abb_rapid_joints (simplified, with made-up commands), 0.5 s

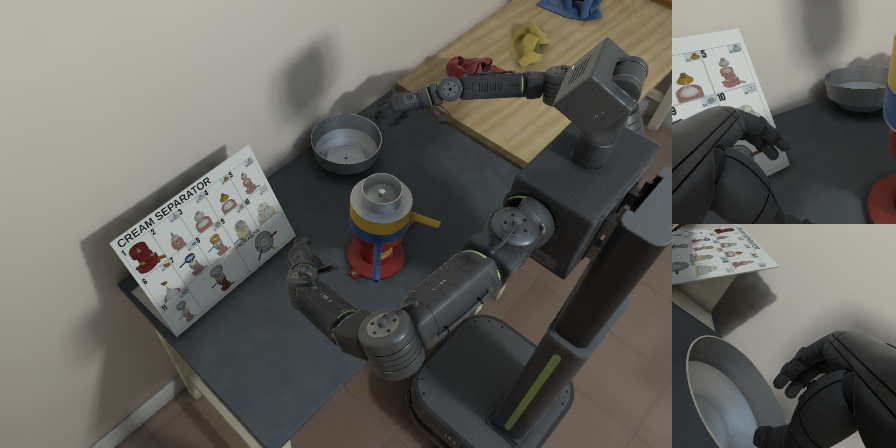R joints 58 43 -73 84 107 -16 -53, 631 -104 944, 43 33 -84, 43 74 51, 34, tips 13 16 105, 18 63 106, 4 63 106, -10 63 102, -23 65 92. L joints 94 91 -125 101 -19 27 129, 443 360 941, 4 -60 -80, -97 17 -17, 64, tips 13 -1 104, 19 -78 105, 5 -78 105, -8 -34 56, -18 -32 50. Torso joints 762. Base. Camera -141 894 2117, 42 -43 -80, -72 -70 0
T_ROB_R: MoveAbsJ [58.0,43.2,-73.4,83.5,106.7,-16.5,-52.9], v10, fine, tool0;
T_ROB_R: g_MoveTo 34.0;
T_ROB_R: Set_thumb [12.8,16.1,104.7];
T_ROB_R: Set_index [17.9,62.5,105.7];
T_ROB_R: Set_middle [3.6,62.9,105.6];
T_ROB_R: Set_ring [-10.4,63.0,102.5];
T_ROB_R: Set_little [-22.9,65.0,92.0];
T_ROB_L: MoveAbsJ [94.5,90.7,-125.0,101.4,-19.4,26.5,129.4], v10, fine, tool0;
T_ROB_L: g_MoveTo 64.3;
T_ROB_L: Set_thumb [12.8,-1.0,104.3];
T_ROB_L: Set_index [19.5,-77.7,105.1];
T_ROB_L: Set_middle [5.3,-78.1,104.8];
T_ROB_L: Set_ring [-8.1,-33.8,55.6];
T_ROB_L: Set_little [-18.0,-32.4,49.7];
Set_torso [762.2];
Set_base [0.0,0.0,0.0];

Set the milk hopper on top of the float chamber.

T_ROB_R: MoveAbsJ [49.8,38.8,-65.4,76.5,111.2,-16.7,-64.2], v100, fine, tool0;
T_ROB_R: g_MoveTo 33.9;
T_ROB_R: Set_thumb [12.1,15.8,104.8];
T_ROB_R: Set_index [17.9,62.4,105.7];
T_ROB_R: Set_middle [3.6,62.8,105.5];
T_ROB_R: Set_ring [-10.4,62.6,102.4];
T_ROB_R: Set_little [-22.9,65.1,92.0];
T_ROB_L: g_MoveTo 64.2;
T_ROB_L: Set_thumb [12.1,-0.8,104.3];
T_ROB_L: Set_index [19.5,-77.5,105.1];
T_ROB_L: Set_middle [5.3,-78.5,104.7];
T_ROB_L: Set_ring [-8.2,-33.8,55.1];
T_ROB_L: Set_little [-17.8,-32.4,49.8];
Set_base [-0.1,0.2,0.0];
